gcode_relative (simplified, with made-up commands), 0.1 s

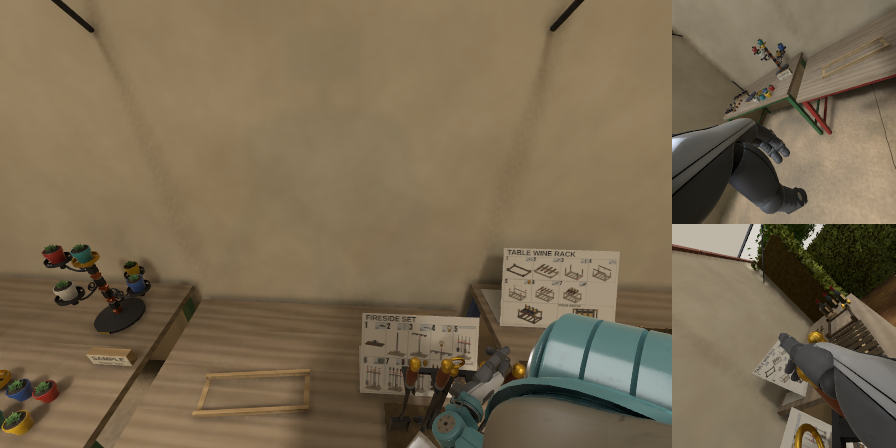R 175 -600 1062, 74 -68 0, -68 -74 0, 0, tips 64 96 79, 23 82 106, 5 86 113. L 95 420 983, 0 0 -100, -100 0 0, 49, tips 15 -15 124, 21 -79 126, 4 -79 125. Base. Head -41 33. Camera 80 -58 1705, 64 -55 -54, -65 -76 0

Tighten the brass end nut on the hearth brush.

T1 M100 (thumb) 0.9 -0.2 -0.1
